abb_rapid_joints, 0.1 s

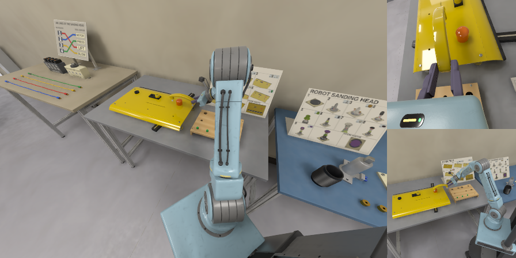R joints 27 30 -15 106 59 78 28, 575 -193 151, 68 54 -50, 62 -78 0, 25. Torso joints 428. Head -30 47. Camera 9 145 595, 59 -34 -73, -50 -87 0
MoveAbsJ [26.5,30.4,-15.1,106.4,58.8,78.5,27.8], vmax, fine, tool0;
g_MoveTo 24.9;
Set_torso [427.9];
Set_head [-30.0,47.0];

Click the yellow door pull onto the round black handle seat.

MoveAbsJ [21.8,32.7,-14.8,101.4,62.5,74.8,33.2], vmax, fine, tool0;
g_MoveTo 14.1;
